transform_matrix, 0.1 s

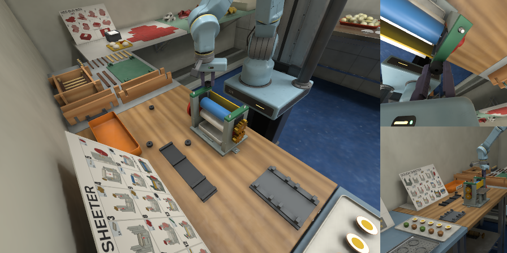R 427 13 198, -1 1 -100, 68 -74 -1, 24. Base. Camera 815 449 539, -41 -59 -70, -78 62 -6
matrix: 0.736 0.677 -0.013 0.427 0.677 -0.736 0.007 0.013 -0.005 -0.014 -1.000 0.198; gripper: 0.024
base: 0.000 0.000 0.000

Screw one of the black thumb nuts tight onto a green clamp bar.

matrix: 0.965 0.261 -0.014 0.423 0.261 -0.965 0.023 0.013 -0.007 -0.026 -1.000 0.198; gripper: 0.000
